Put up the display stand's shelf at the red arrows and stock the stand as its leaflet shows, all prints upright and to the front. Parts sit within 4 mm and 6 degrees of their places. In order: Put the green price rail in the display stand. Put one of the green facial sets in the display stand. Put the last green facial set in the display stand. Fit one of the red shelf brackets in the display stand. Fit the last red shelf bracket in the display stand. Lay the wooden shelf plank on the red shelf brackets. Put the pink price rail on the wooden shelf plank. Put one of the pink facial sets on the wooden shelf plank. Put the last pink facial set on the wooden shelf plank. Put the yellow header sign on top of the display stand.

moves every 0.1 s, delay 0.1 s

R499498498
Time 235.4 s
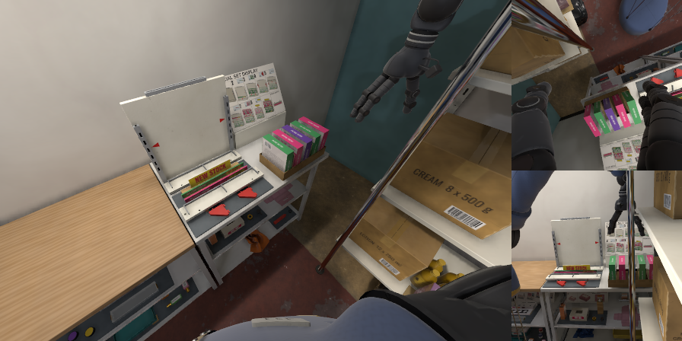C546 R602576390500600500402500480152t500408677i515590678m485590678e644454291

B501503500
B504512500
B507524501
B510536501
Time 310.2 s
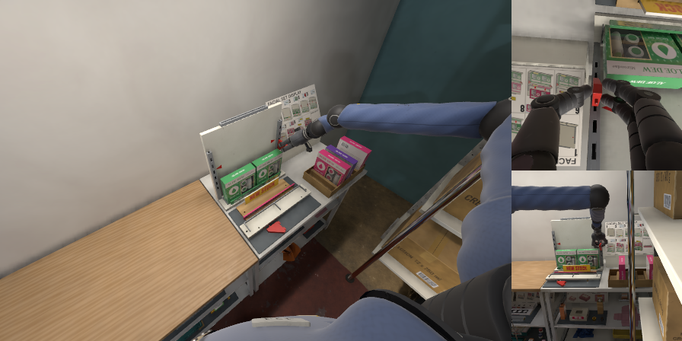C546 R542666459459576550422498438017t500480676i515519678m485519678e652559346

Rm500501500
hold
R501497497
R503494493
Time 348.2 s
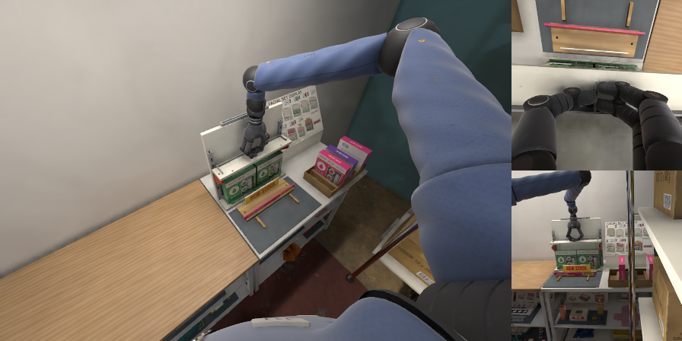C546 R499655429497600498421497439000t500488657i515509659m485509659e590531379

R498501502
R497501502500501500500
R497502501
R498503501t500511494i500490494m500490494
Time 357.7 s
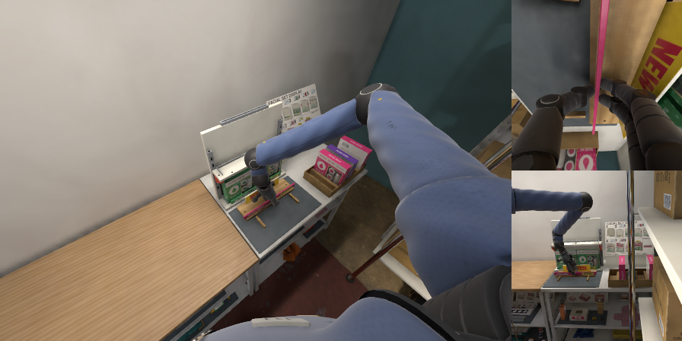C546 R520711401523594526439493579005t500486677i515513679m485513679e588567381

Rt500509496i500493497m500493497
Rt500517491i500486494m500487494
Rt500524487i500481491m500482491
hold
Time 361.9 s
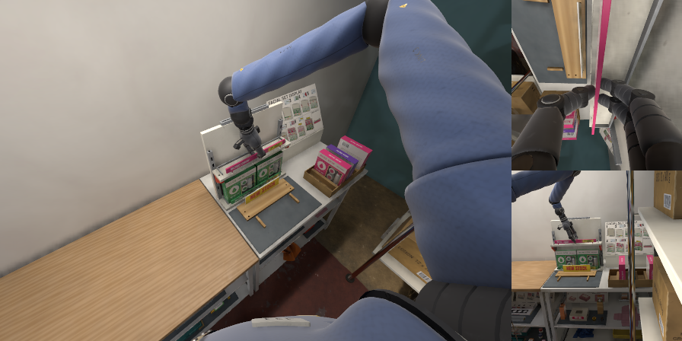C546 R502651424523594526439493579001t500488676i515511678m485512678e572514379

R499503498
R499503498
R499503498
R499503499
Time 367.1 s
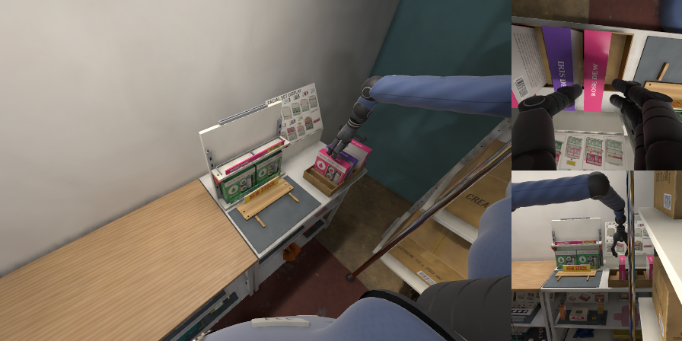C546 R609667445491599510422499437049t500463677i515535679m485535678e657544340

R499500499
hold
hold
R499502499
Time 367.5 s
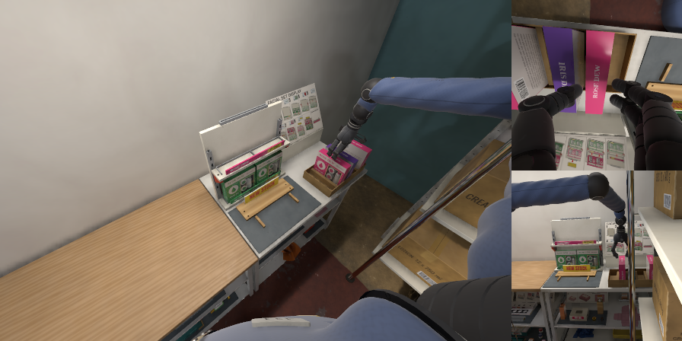C546 R610668446491599511422500438049t500463677i515535679m485535678e656545341

R499505499501501500500
R500509499
R500510499
R499510499
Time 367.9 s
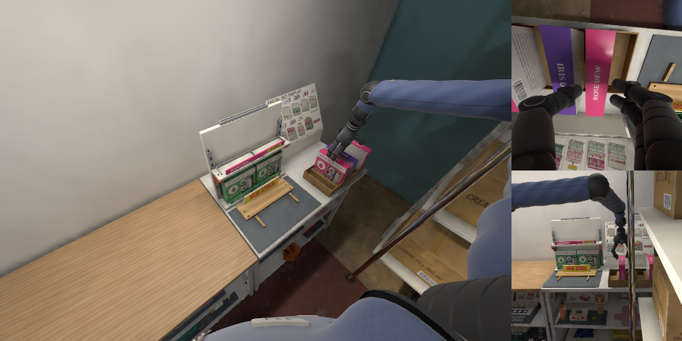C546 R610671446491599512421500438049t500463677i515535679m485535678e656546341

R499508499
R499507499
R499506499e496502505
R499505498
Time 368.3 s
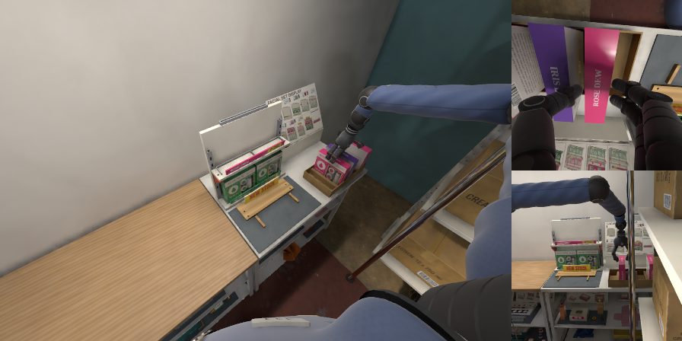C546 R610676446491599512421500438049t500464677i515535679m485535678e656548342

R499503499
hold
hold
R499498498t500504500i500495500m500496500
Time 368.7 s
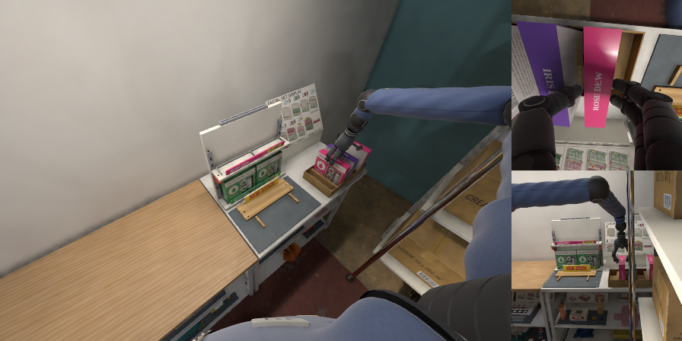C546 R610679446491599512421500438049t500464677i515535679m485535678e655549343

Rt500505500i500494500m500495500
Rt500505500i500494500m500495500
Rt500501500i500499500m500495500
Rt500509498i500493498m500494499
Rt500518494i500486495m500487496
Rt500526490i500480493m500482494
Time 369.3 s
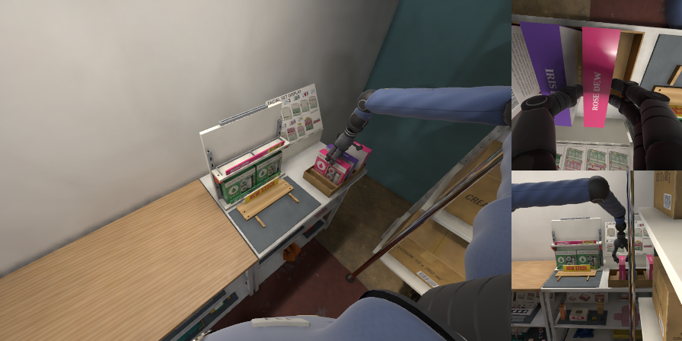C546 R610679446491599512421500438042t500467677i515531679m485531678e655549343

Rt500524491m500482494
Rt500524491i500480494m500481494
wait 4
R499496498
hold
hold
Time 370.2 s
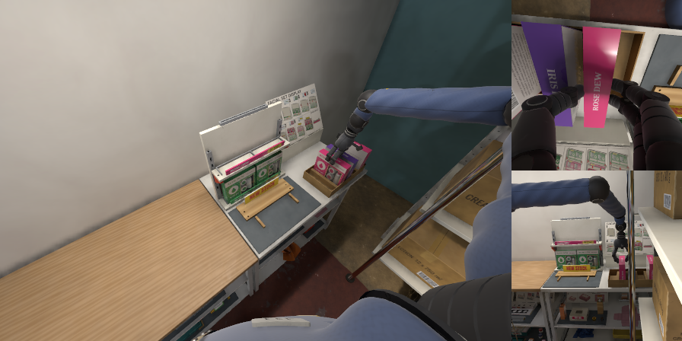C546 R610679446491599512421500438038t500469676i515530678m485530678e655549342

hold
R499493499
R499489499
R499485499
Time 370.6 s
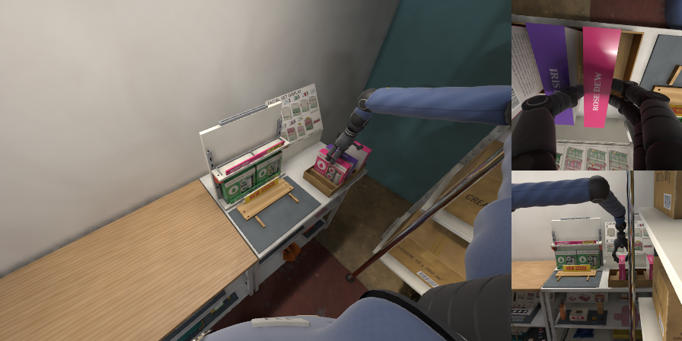C546 R610677446491599512421500438038t500469676i515530678m485530678e655549342

R499480499
R499475498
R499471498
R499461498
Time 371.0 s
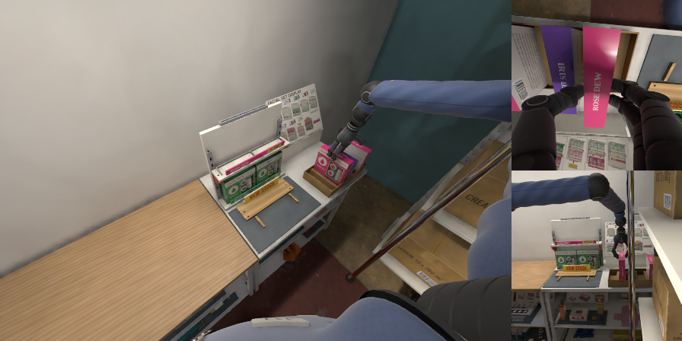C546 R610669446491599512421500438038t500469676i515530678m485530678e657546341

R498450498e501482497
R495442496500498499500e499477498
R489439494499496499500e498478499
R481440490499492499500e498481499
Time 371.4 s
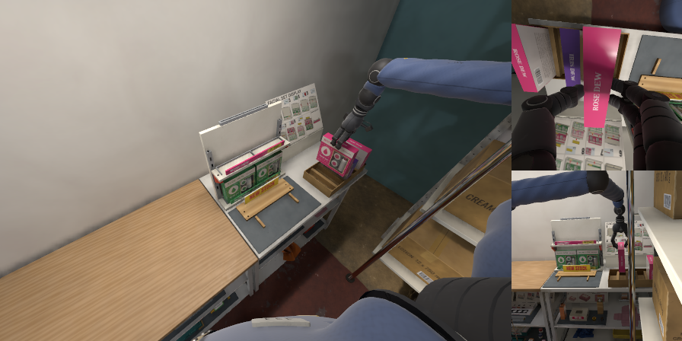C546 R608647445491599512422501437038t500469676i515530678m485530678e659538337

R474443486500489499500e497478499
R468447482500486499500
R464450480500484500500
R463451478500483500500
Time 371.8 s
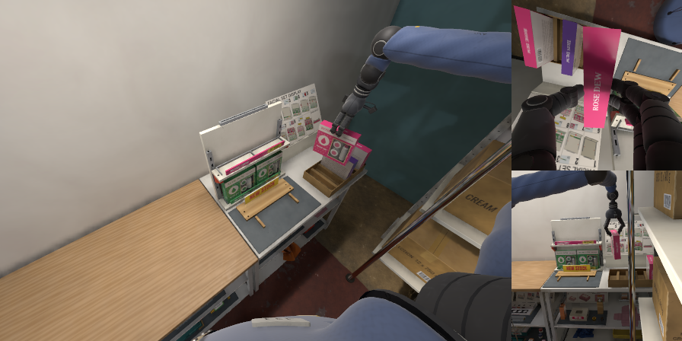C546 R597624439490599512435503424038t500469676i515530678m485530678e659529335

R463451478500482499500
R460453477500481499500e490480505
R457457477500480500500e489479505
R453464476501479500500e487481507
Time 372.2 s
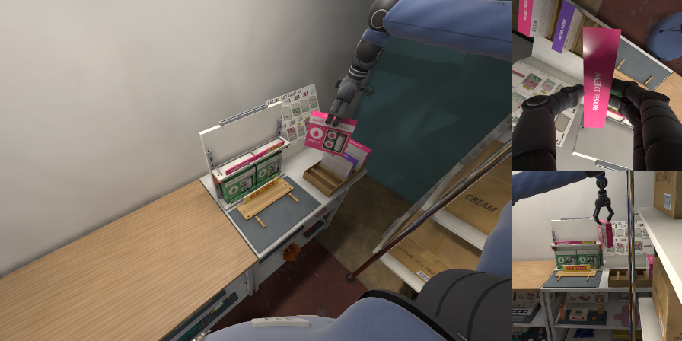C546 R581605430488599511458505410038t500469676i515530678m485530678e657521335

R449471476501478500500e485481509
R445480476501478500500e480469508
R442489475501478500500e475456505
R441495475502478500500e474461506
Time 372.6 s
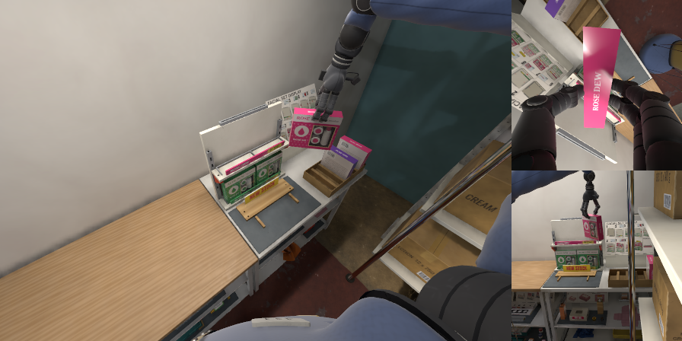C546 R559595420486599509489507401038t500469676i515530678m485530678e651510338

R441499475502478501500e476479512
R442502476502478501500e477491516
R443503477502479501500e475494518
R443503478502481502500e474495518
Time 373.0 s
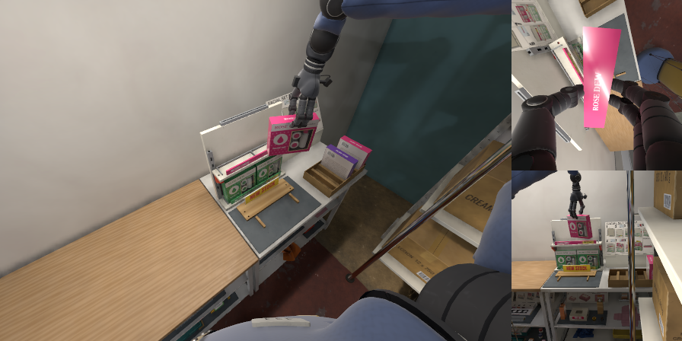C546 R534595411484598507521511403038t500469676i515530678m485530678e639497343

R442502478502482502500e472501521
R442502478502483501500
R441504480502483501500
R441507491502485502500
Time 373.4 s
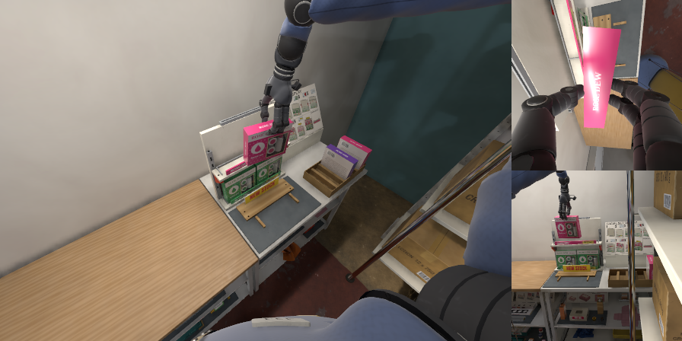C546 R509597402481598506546514412038t500469676i515530678m485530678e625494352

R443512503502488502500e458504525
R454514514501492501500e461506522
R466514519501495501500e469509518
R480510516e482509511
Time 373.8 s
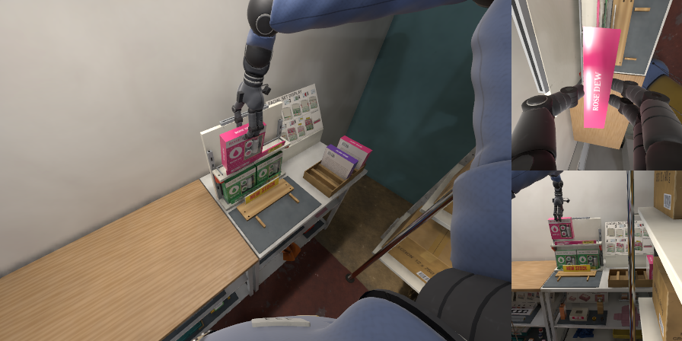C546 R488603405480598504559515421038t500469676i515530678m485530678e607494362

R490504510
R496500503
hold
hold
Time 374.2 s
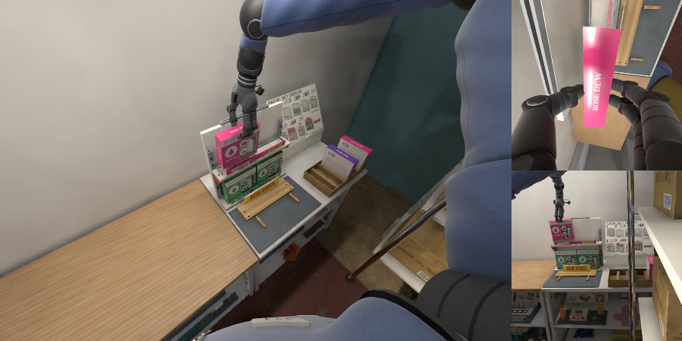C546 R484605409479598504560516422038t500469676i515530678m485530678e601496365

hold
R498499500
hold
R499499499
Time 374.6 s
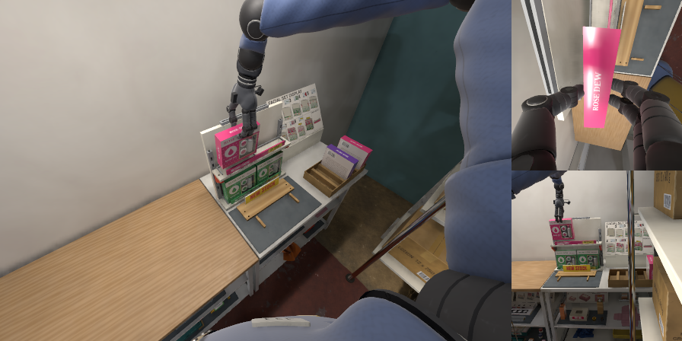C546 R484605409479598504560516422038t500469676i515530678m485530678e600496365

R499500499
hold
hold
R499501500
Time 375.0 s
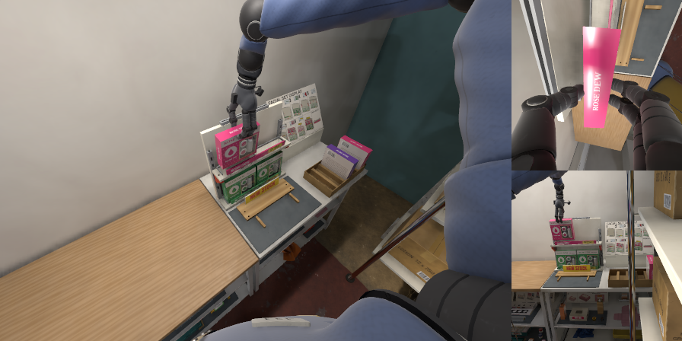C546 R484606409479598504560516422038t500469676i515530678m485530678e600497366

R498505501
R497509502
R497512503
R497513502
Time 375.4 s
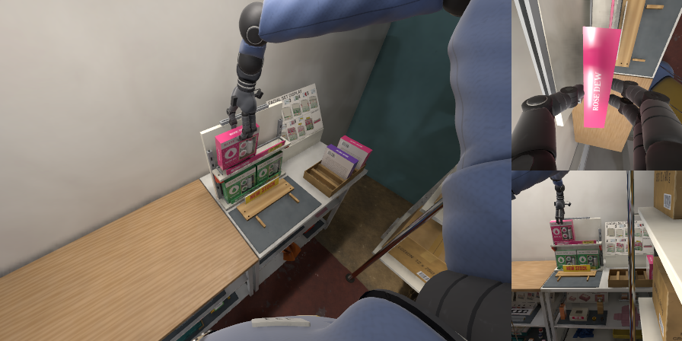C546 R483609411479598504560516422038t500469676i515530678m485530678e599498367

R498512500
R499509498
R499505498
R499503498
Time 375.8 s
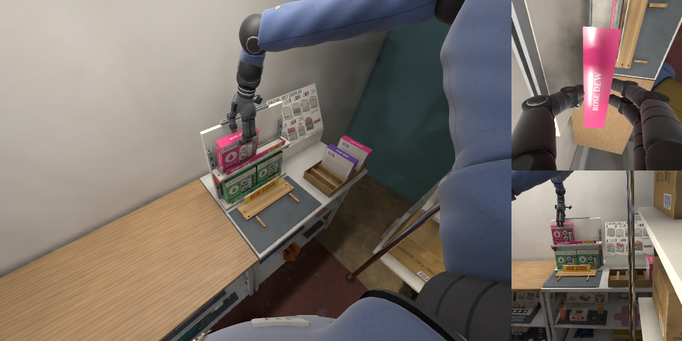C546 R483615411479598504560516422038t500469676i515530678m485530678e599502368

R499502498
hold
hold
R500498499
R501496498
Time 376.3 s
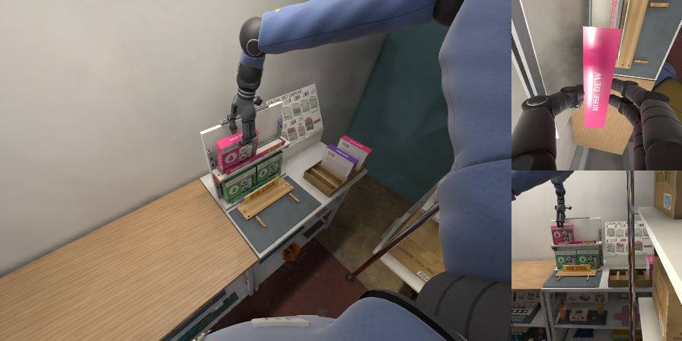C546 R483616412479598504560517422038t500469676i515530678m485530678e599503369

R500498498
R499500498t500518494i500485496m500485495
Rt500506499i500495499m500495499e497499501
Rt500499500i500501500m500501500
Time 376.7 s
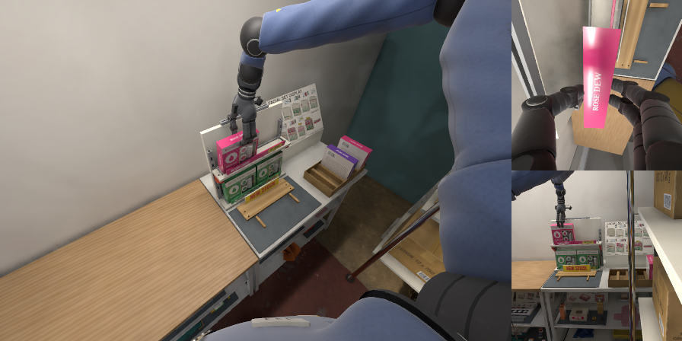C546 R483616411479598504560517422038t500469676i515530678m485530678e599503369

Rt500498500i500502500m500502500
Rt500497500i500503500m500503500
Rt500497500i500504500m500504500
hold
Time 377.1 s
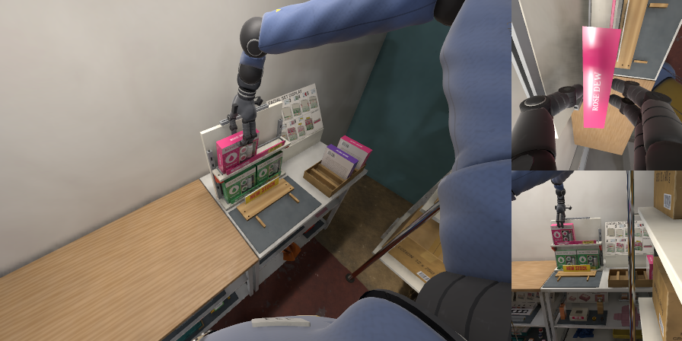C546 R483616411479598505560517422045t500466676i515533678m485533678e599502369

hold
R499499499t500497500i500503500m500503500
R498500500502500501500t500495500i500504500m500504500
R497502501505500504500
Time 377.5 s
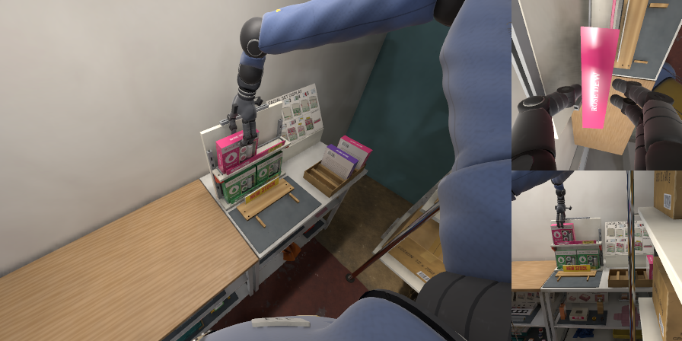C546 R483616412479598505560517422051t500463676i515537678m485536678e599502369

R497504502508500506500
R496504503510500508500
R496500503510500508500
R497494502508500506500
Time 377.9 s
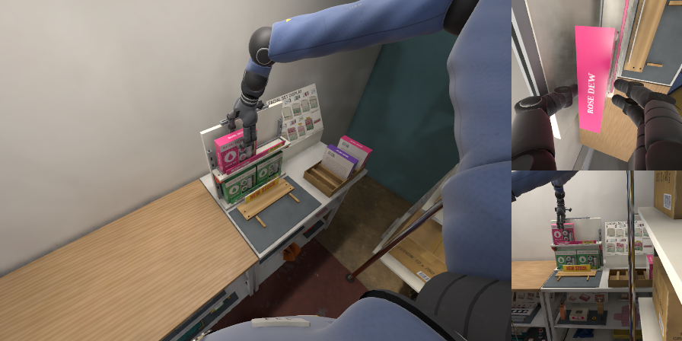C546 R482618414470594516558531425057t500459676i515539678m485539678e605506368

R498486499e510497495
R500480495t500504500i500496500m500496500e509490493
R510478488t500503500i500497500m500498500
R523481481500502500500t500511498i500491499m500492499
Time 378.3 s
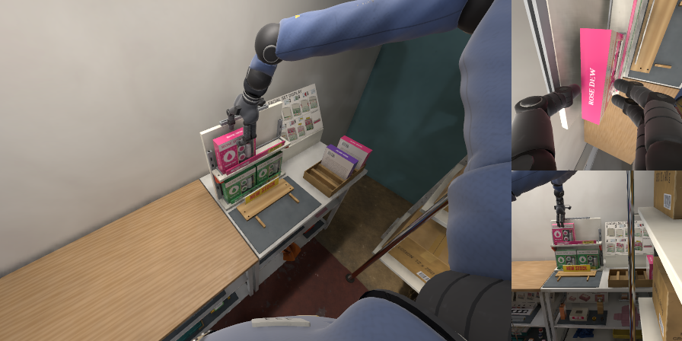C546 R482612413466592521557538427054t500461676i515538678m485537678e610505365

R538484480501505500500t500502500i500498500m500498500
R551489483502507499500t500510498i500492498m500492498e545501474
R555494492504510498500t500497501i500502500m500501500e545501473
R556499503507512497500m500502501e539506476
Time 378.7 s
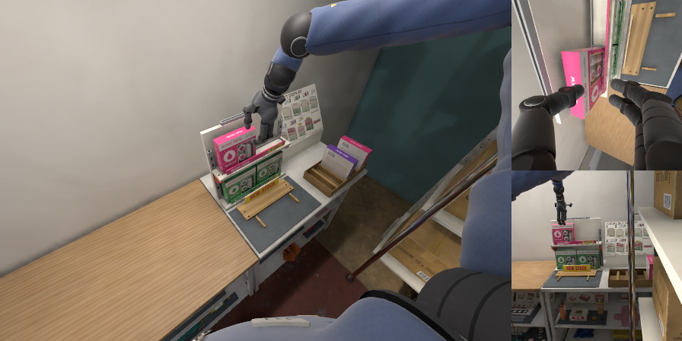C546 R500606407469591527550540423040t500469675i515531677m485532677e626503356

R554503512509513496500i500504501e533509479
R553507518511515495500e529510482
R551508522512516495500e523511486
R552508524513516496500e519513488
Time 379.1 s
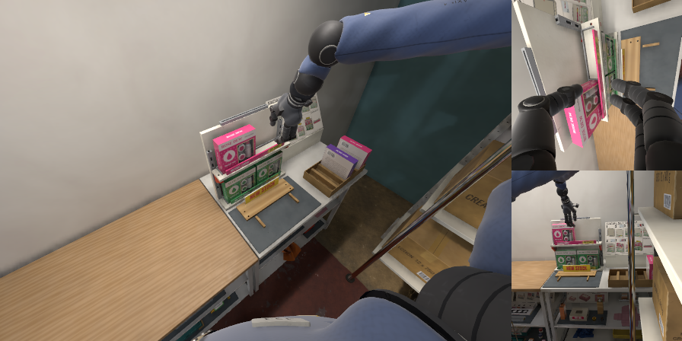C546 R525609413480587545536549421048t500464676i515535678m485535678e640506346

R552509524512517497500e520514488
R549508522510516498500e517514490
R530504513507510498500
R509501504
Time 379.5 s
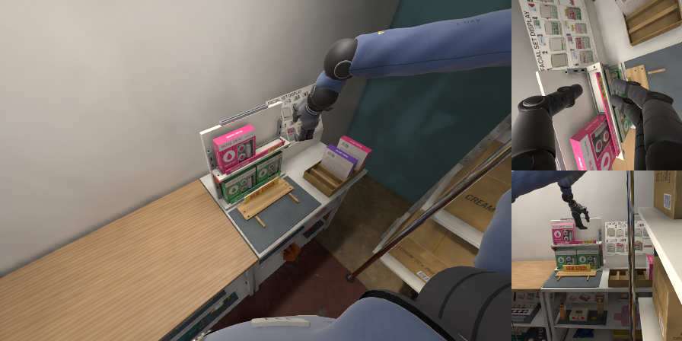C546 R546613424494579560520560423048t500464676i515535678m485535678e649512341

hold
hold
R499498499
hold
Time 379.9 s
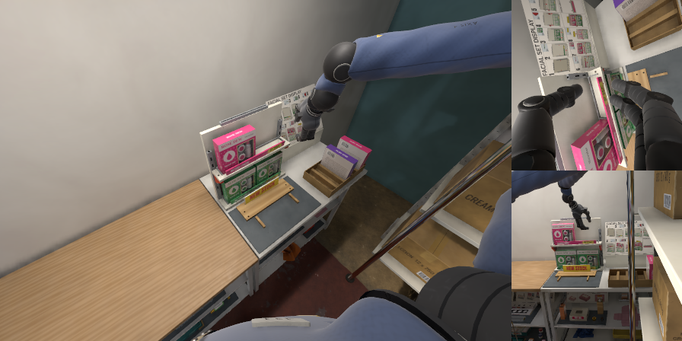C546 R547613424496579562519561423048t500464676i515535678m485535678e649512341

R501498498
R501497498
hold
hold
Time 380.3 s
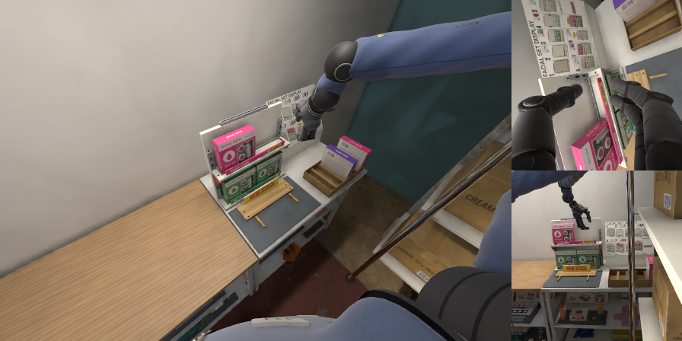C546 R548612424496578562519561423048t500464676i515535678m485535678e649512341

hold
R521503509501506501500
R544506521502513503500e524519483
R554508525502515505500e527521479
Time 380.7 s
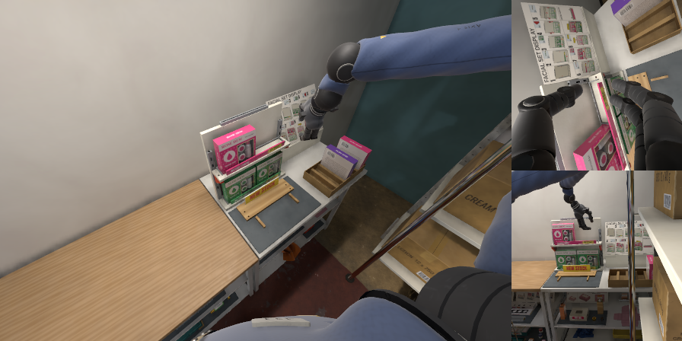C546 R555614428499578563514562423048t500464676i515535678m485535678e652513340

R554507525502515505500e525521480
R552507525502515505500e521518482
R550507525502515506500e519518483
R550507525502515506500e518517483
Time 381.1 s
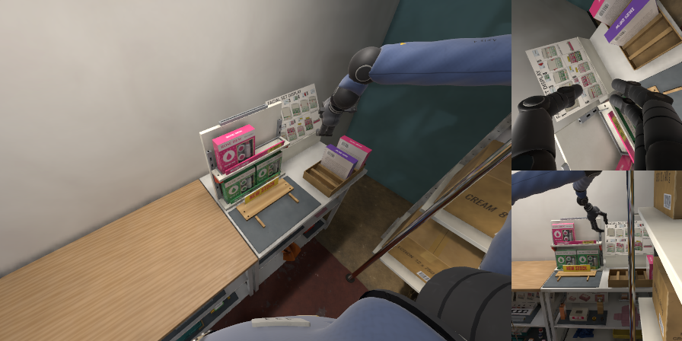C546 R578617439507577564491564424048t500464676i515535678m485535678e660521332

R551507524502515506500
R552506525502514506500
R553507526501514506500e511513489
R552506526497513508500e506508494
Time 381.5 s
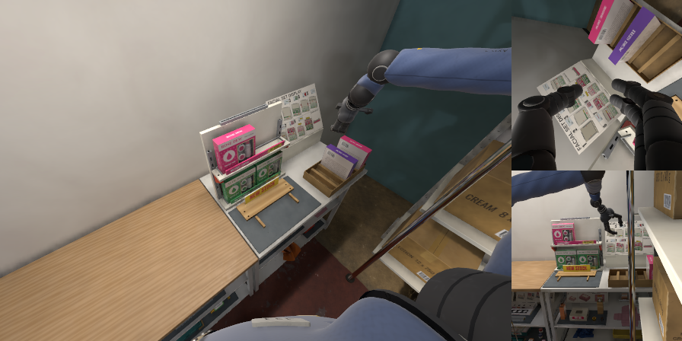C546 R602621451513577563468563429048t500464676i515535678m485535678e667527325

R551506526493512510500e500506502
R551508527489512512500e494503509
R550510527486512513500e485501521
R545515524485511512500e479502528
